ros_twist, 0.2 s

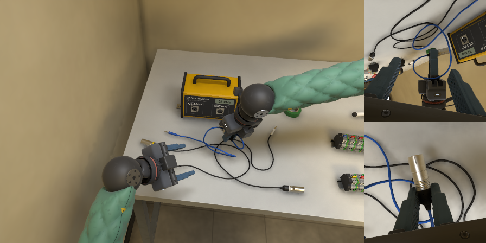R 548 -464 82, 29 -2 -96, -39 -92 -10, 17. L 571 -275 132, -13 -86 -50, 79 -40 47, 67. Camera 284 58 775, 45 -50 -74, -74 -67 1

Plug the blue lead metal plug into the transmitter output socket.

right_twist: {linear: {x: 0.061, y: -0.022, z: -0.020}, angular: {x: -0.09, y: 0.15, z: -0.65}}
right_gripper: {position: 0.000}
left_twist: {linear: {x: 0.017, y: 0.073, z: -0.013}, angular: {x: 0.13, y: -0.02, z: 0.53}}
left_gripper: {position: 0.067}
